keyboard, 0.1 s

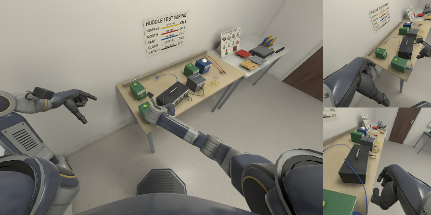R 22 588 398, -19 91 38, 89 0 45, 9, tips 18 30 106, 18 64 108, 6 43 74, -10 40 66, -22 39 60. L -305 376 263, 34 94 1, 1 0 -100, 72, tips 15 12 123, 15 -105 124, 6 -44 74, -10 -40 67, -21 -39 59. Base. Camera 766, 0 81 58, 100 0 0

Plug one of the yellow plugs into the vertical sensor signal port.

B 16 -14 -1.0
